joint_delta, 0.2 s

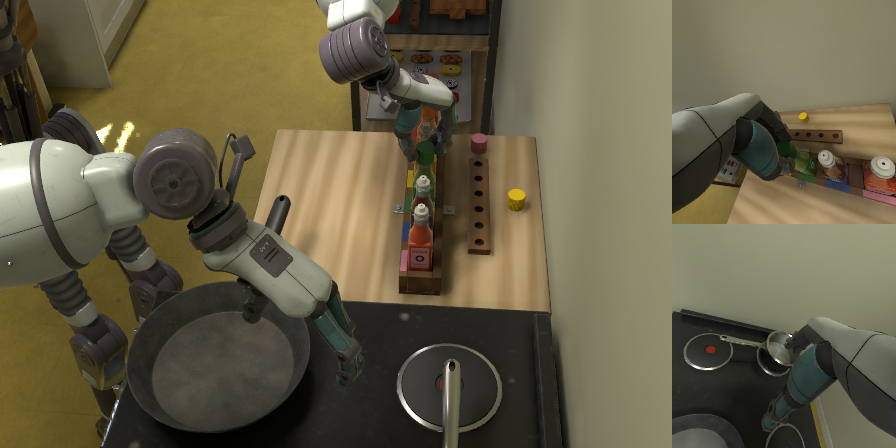R joints 100 49 -84 94 -116 71 -132, 805 -245 325, 0 0 -100, 100 0 0, 119, tips 21 -14 152, 30 130 154, 6 130 155. L joints 107 47 -109 108 60 -96 124, 684 274 187, 0 0 -100, -47 -88 0, 28, tips 22 -33 153, 34 -81 155, 9 -82 154. Torso joints 555. Base. Camera 1191 -673 1084, -42 56 -71, 83 55 -5

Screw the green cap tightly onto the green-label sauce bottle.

R500500500499500500500500i500500500m500500500 L498499500498499501500496t500501500i500501499m500506500 B500500500
